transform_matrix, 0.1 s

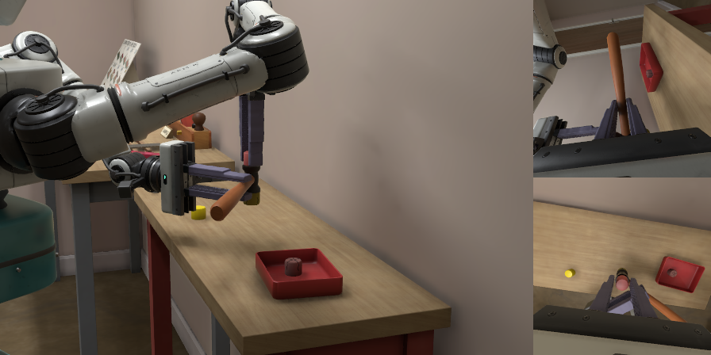R 502 -186 163, 0 0 -100, -53 -85 0, 36. L 441 -218 123, 13 -99 0, 0 0 -100, 21. Base. Camera -563 -1092 442, 76 62 -22, 63 -77 0
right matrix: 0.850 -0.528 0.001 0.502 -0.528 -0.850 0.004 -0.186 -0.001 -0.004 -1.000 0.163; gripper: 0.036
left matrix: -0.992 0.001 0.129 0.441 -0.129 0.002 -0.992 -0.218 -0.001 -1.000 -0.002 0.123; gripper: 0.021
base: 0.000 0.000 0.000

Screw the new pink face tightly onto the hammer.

right matrix: 0.857 -0.515 0.003 0.502 -0.515 -0.857 0.003 -0.186 0.001 -0.004 -1.000 0.164; gripper: 0.001
left matrix: -0.992 0.000 0.129 0.440 -0.129 0.000 -0.992 -0.218 0.000 -1.000 0.000 0.123; gripper: 0.000
